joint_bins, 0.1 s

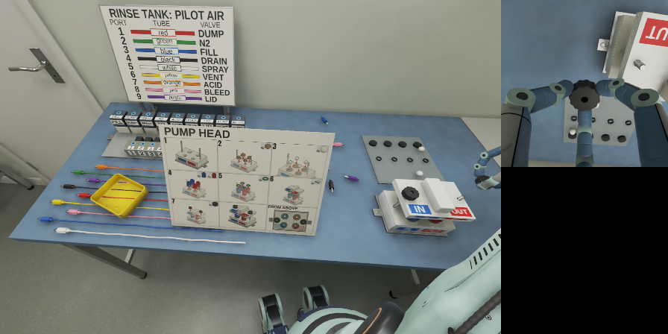R joints 63 24 88 10 64 -120, 238 -465 149, 0 0 -100, 60 80 0, 30, tips 0 -23 147, 20 12 147, -20 12 146. Torso joints 220. Base. Head -10 53. Camera 48 197 610, 59 -10 -80, -17 -98 0

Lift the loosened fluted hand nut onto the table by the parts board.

128 140 115 128 129 164 26 128 128 128 128 128 128 128 128 128 128 128 128 128 128 128
